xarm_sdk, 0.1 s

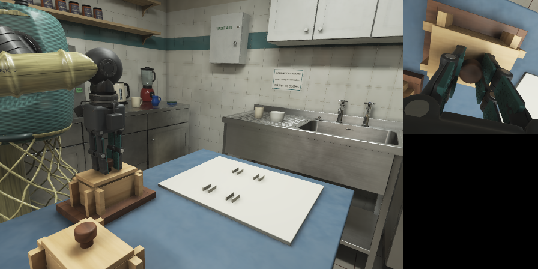R 421 -548 119, -1 0 -100, 74 67 -1, 26. Base. Camera 524 -1144 349, 22 94 -25, 98 -21 4
arm.set_servo_cartesian([421.3, -547.8, 119.0, -179.7, -0.5, 132.3])
arm.set_gripper_position(201)
base.move(0.0, 0.0, 0.0)

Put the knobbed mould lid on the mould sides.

arm.set_servo_cartesian([421.2, -547.5, 113.4, -179.7, -0.5, 132.2])
arm.set_gripper_position(3)
base.move(0.1, 0.0, 0.0)
